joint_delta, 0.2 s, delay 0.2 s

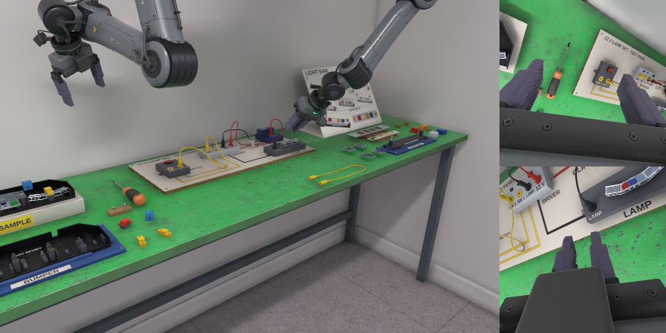R joints -15 68 -73 113 33 -15 68, 205 -273 935, 58 31 -75, 9 -94 -32, 22. L joints -26 -9 27 139 74 -115 113, 216 366 1098, 36 -19 -91, 45 -82 35, 94. Torso joints 673. Base. Camera -950 412 1320, 84 -39 -37, -41 -91 2

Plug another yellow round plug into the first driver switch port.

R478567514497416643813532 L500500500500500501500500 B500500500
